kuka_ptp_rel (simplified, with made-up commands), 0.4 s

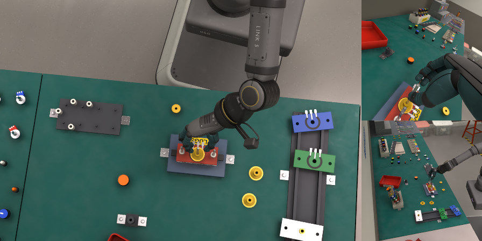R joints -61 10 -46 111 -44 52 126, 507 25 127, 39 6 -92, 23 -97 4, 23, tips 12 22 104, 18 57 105, 3 57 105. Torso joints 430. Base. Camera 703 50 1344, -20 -6 -98, -27 96 -1

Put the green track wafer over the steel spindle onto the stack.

PTP_REL {A1 0.05, A2 -0.27, A3 0.09, A4 -0.22, A5 -0.03, A6 0.37, A7 -0.25}
GRIP(23.0)
